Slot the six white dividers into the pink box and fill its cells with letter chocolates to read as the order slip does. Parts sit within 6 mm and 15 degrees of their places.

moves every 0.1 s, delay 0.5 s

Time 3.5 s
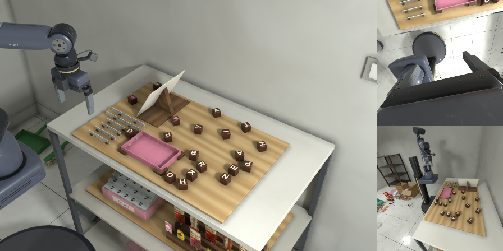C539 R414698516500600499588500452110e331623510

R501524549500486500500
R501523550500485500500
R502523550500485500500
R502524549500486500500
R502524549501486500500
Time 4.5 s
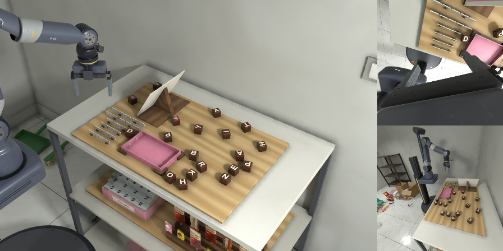C539 R415724569500600495600500504110e355624523

R501503507
R500500502501499500500
hold
hold
hold
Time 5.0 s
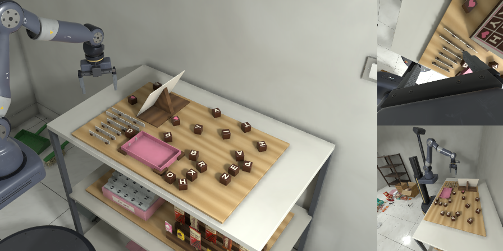C539 R415734590501600494597500524110e365630539

R500500499
hold
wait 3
R500499499
R500499498
hold
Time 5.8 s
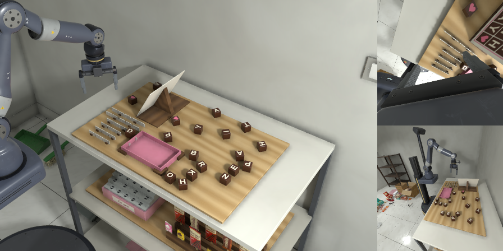C539 R415734591501600495597500526110e366631540

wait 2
R503503499500497500500
R508508499501493500500
R517516500501487500500
R524524500501481500460
R531532499502475501460
R536536499502471501460
R533532499502473500460
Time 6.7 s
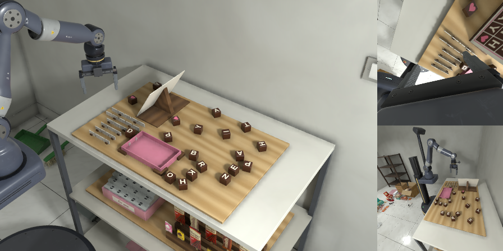C539 R415735591501600495596500527110e366631540

R527527499502477500460
R519519499501483500460
R511511499501490500460
R505504499501495500466
hold
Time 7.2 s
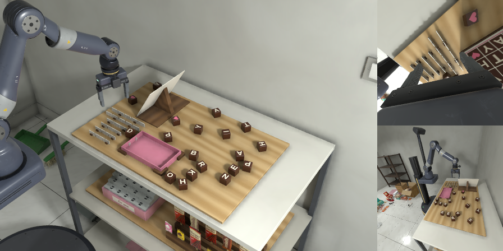C539 R429749591501600498579501562092e379639547

hold
hold
hold
hold
hold
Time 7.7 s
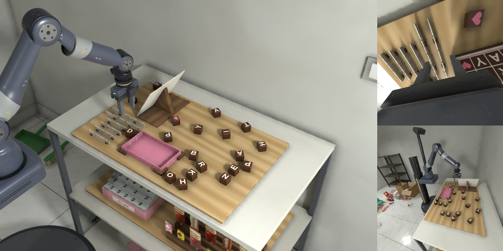C539 R439759591500600500559500581047e388646550

R499504500
R499509500
R499515500
R499518500500500500486
R499516499
R499510499
R499504499
